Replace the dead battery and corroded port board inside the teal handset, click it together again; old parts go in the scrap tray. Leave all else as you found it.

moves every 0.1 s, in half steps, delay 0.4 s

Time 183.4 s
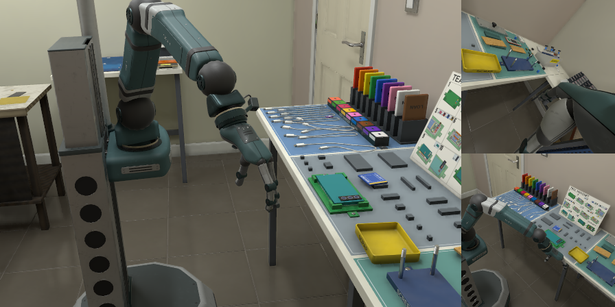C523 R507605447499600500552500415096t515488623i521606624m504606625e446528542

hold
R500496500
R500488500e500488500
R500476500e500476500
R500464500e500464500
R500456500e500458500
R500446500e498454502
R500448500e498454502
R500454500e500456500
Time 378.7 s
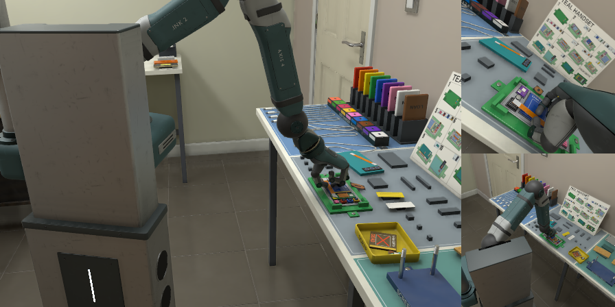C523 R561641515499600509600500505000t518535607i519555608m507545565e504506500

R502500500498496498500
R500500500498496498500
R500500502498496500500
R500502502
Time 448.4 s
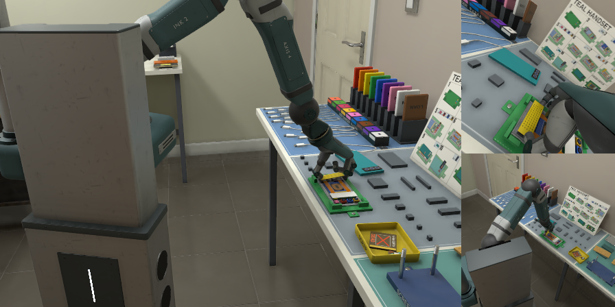C523 R566638527492599511599507508036t515511615i515582616m506544568e503506506

Rt500497503i500504503m500500504
R500494500m500500504
R498488500t500498500m500500503
R498484500t500497499
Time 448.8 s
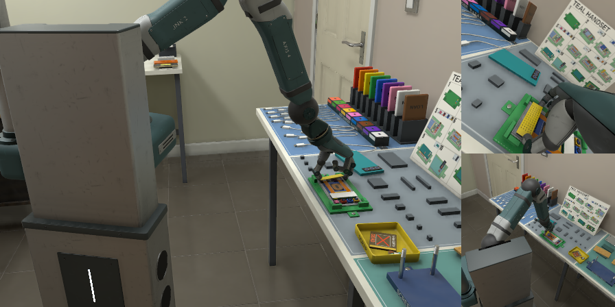C523 R565638527492599511599507508041t515508620i515584621m506544568e502505506

R500484500m500500501
Rt500499500m500500501
Rm500500501
hold
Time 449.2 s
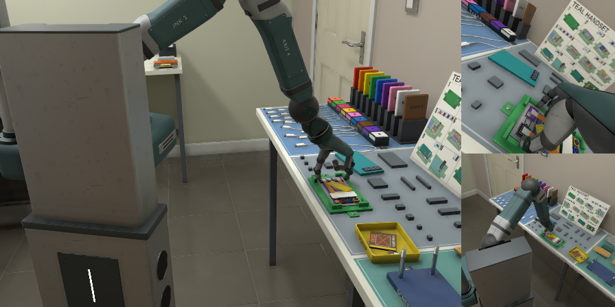C523 R565636527492599511599507508045t515506623i515588624m506544572e501504505

Rt499500500
hold
R501498492
R501498482500502498500
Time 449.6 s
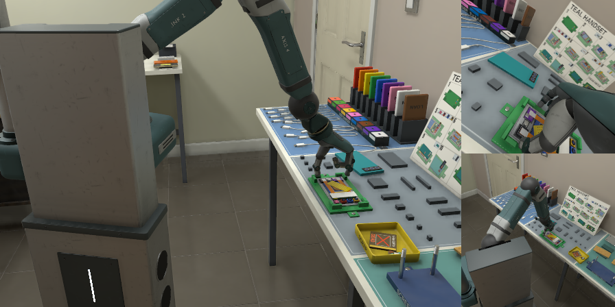C523 R565634527492599511599507508046t515504623i515588624m506543574e500503505

R501498469497502496500
R499498462497502494500
R500500455495502495500
R500500453495502495500
R500500453495502495500
R501498457495502495500
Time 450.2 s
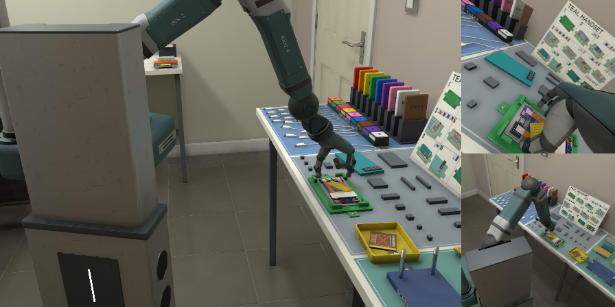C523 R566634524494599510600506508046t514505623i515588624m506543574e501503503

R502498465
R502500475498502498500
hold
R499500494
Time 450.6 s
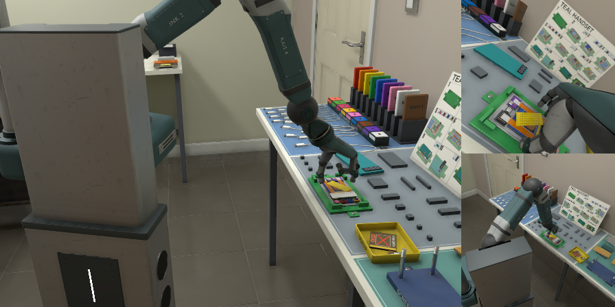C523 R566634515498600507600502506046t514505623i515588624m506543574e501502499

hold
hold
R496508499
R494516499
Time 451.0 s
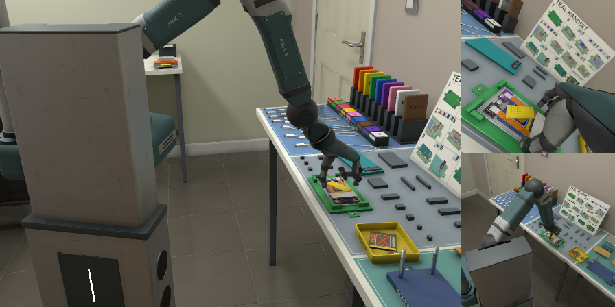C523 R566634509500600506600500505046t514505623i515588624m506543574e501501497

R494520499
R498516500
R499508504500498498500
R499502506
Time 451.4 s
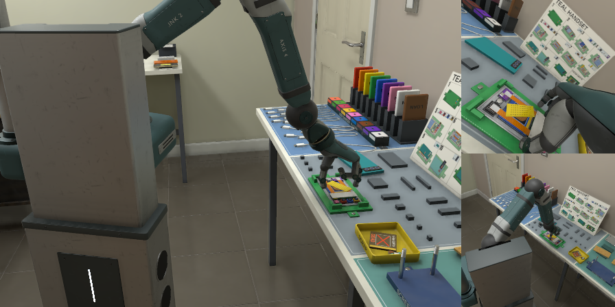C523 R566635509499600505600500505046t514505623i515588624m506543574e501502497

R499500508500498500500
R502500510
R502500512500498500500
R502500512500498500500
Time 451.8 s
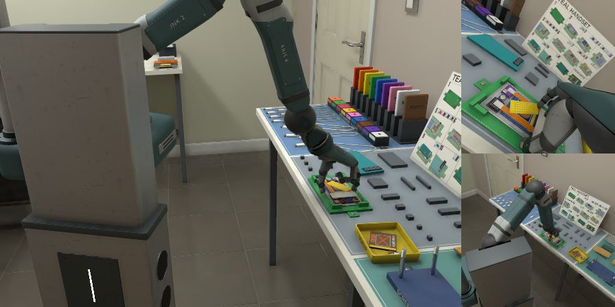C523 R565637509500600505600500506046t514505623i515588624m506543574e503504497

R502500512500498500500
R502500510500498500500
R502500510500498500500
R502498512500498500500
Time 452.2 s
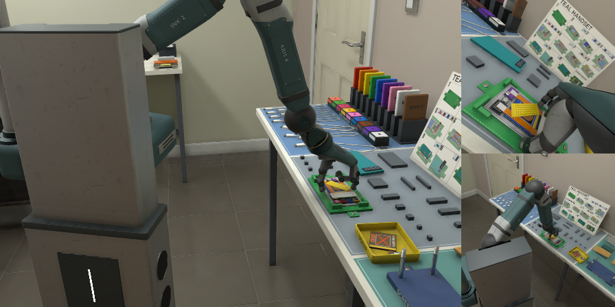C523 R565637511500600505600500507046t514505623i515588624m506543574e503504498

R502498512500498500500
R500500510500498500500
R500500510500498500500
R500500510500498500500
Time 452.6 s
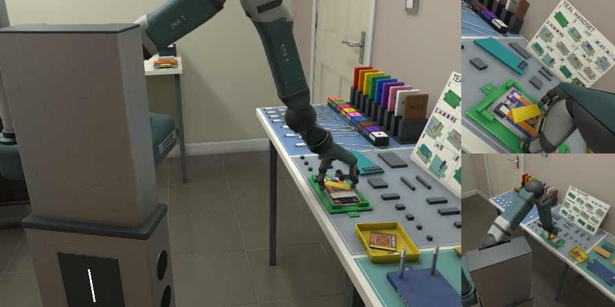C523 R566637513500600505600500508046t514505623i515588624m506543574e503504499

R499500508500498500500
hold
hold
hold
